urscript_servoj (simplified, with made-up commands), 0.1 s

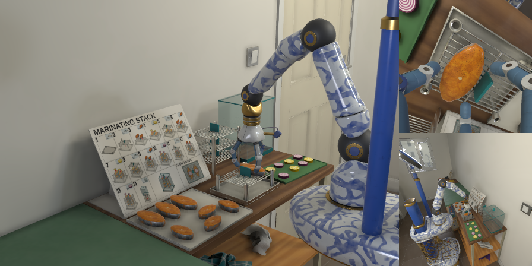R joints -14 18 -17 120 7 43 -97, 441 -3 88, 0 0 -100, 1 100 0, 78, tips 0 -48 147, 41 23 147, -40 23 146. Torso joints 502. Base. Camera -463 1278 704, 63 -71 -30, -75 -66 -1
servoj([-0.2450, 0.3129, -0.2901, 2.0948, 0.1289, 0.7531, -1.6900])
rq_move(114)
set_thumb([0.000, -0.048, 0.147])
set_index([0.041, 0.023, 0.147])
set_middle([-0.040, 0.023, 0.146])
set_torso([0.502])
set_base([0.000, 0.000, 0.0000])

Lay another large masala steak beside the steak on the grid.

servoj([-0.3149, 0.2333, -0.3002, 2.0978, 0.0936, 0.8263, -1.5306])
rq_move(113)
set_index([0.041, 0.024, 0.147])
set_middle([-0.041, 0.023, 0.146])
set_base([0.000, 0.000, 0.0001])
